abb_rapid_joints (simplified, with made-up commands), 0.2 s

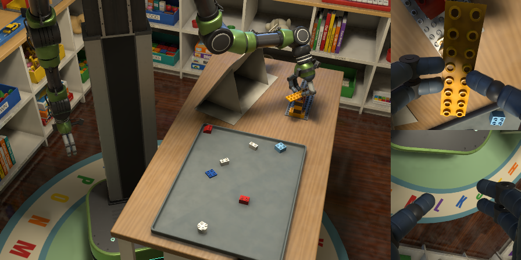R joints -11 -29 30 0 -18 0, -78 -252 627, 38 8 -92, 90 19 39, 45, tips 0 -32 145, 12 30 147, -12 30 147. L joints 96 11 74 39 -78 97, 92 688 896, -2 -1 -100, 94 34 -2, 20, tips 0 18 128, 12 -19 131, -12 -19 131. Torso joints 803. Base. Camera 1442 -87 1989, -73 19 -65, 24 97 1
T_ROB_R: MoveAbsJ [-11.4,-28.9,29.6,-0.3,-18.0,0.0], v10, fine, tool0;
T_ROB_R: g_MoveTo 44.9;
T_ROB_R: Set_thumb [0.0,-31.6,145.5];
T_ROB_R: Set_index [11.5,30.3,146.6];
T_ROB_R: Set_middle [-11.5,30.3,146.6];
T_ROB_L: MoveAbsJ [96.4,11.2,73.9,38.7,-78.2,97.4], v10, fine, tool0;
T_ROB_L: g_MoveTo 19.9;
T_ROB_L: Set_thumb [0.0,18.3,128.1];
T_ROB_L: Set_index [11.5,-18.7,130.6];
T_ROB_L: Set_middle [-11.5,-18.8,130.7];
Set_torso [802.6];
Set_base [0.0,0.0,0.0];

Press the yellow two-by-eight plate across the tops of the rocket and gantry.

T_ROB_R: g_MoveTo 45.4;
T_ROB_R: Set_thumb [0.0,-32.5,145.2];
T_ROB_R: Set_index [11.5,30.7,146.7];
T_ROB_R: Set_middle [-11.5,30.7,146.7];
T_ROB_L: MoveAbsJ [98.3,10.8,74.7,34.5,-65.1,115.5], v150, fine, tool0;
T_ROB_L: g_MoveTo 4.9;
T_ROB_L: Set_thumb [0.0,13.8,125.9];
T_ROB_L: Set_index [11.5,-14.1,128.6];
T_ROB_L: Set_middle [-11.5,-14.8,129.2];
